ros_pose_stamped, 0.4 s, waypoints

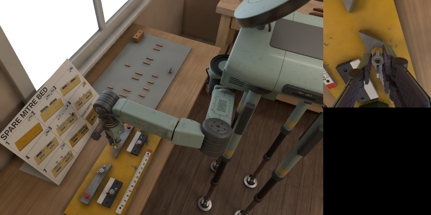R 539 378 86, 1 0 -100, 93 -36 1, 15. Base. Camera 160 802 1007, 24 -57 -79, -92 -40 1
pose: {position: {x: 0.5391, y: 0.3778, z: 0.0863}, orientation: {x: 0.825, y: 0.565, z: 0.003, w: 0.003}}
gripper: {position: 0.0153}
base: {forward: 0.0000, left: 0.0000, turn_left: 0.000}

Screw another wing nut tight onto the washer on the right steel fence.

pose: {position: {x: 0.5394, y: 0.3770, z: 0.0739}, orientation: {x: 0.825, y: 0.565, z: 0.004, w: -0.002}}
gripper: {position: 0.0003}
base: {forward: 0.0001, left: 0.0000, turn_left: 0.000}
